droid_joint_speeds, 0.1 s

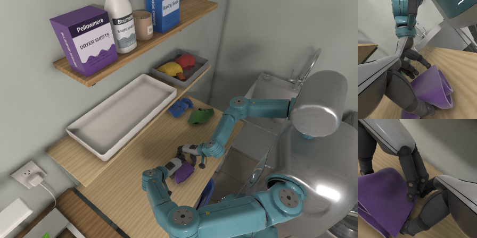R joints 80 -6 -95 90 -150 89 -75, 469 130 880, 9 13 -99, 99 -8 8, 79, tips 15 0 125, 21 94 126, 4 94 126. L joints 102 53 -125 85 -11 54 70, 465 201 895, -3 -39 -92, 8 92 -39, 79, tips 15 1 124, 21 -94 125, 4 -94 125. Torso joints 284. Base. Camera 229 590 1787, 36 -56 -75, -82 -57 3

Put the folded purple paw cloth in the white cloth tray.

[0.00, 0.00, 0.00, 0.00, 0.00, -0.01, 0.00, 0.17, 0.000, 0.000, 0.000, 0.000, 0.000, 0.000, 0.000, 0.000, 0.000, 0.10, -0.08, -0.07, 0.06, -0.24, -0.12, 0.16, 0.23, 0.001, -0.035, 0.000, 0.001, 0.032, 0.000, -0.001, 0.032, 0.000, 0.001, 0.000, 0.000, 0.00]
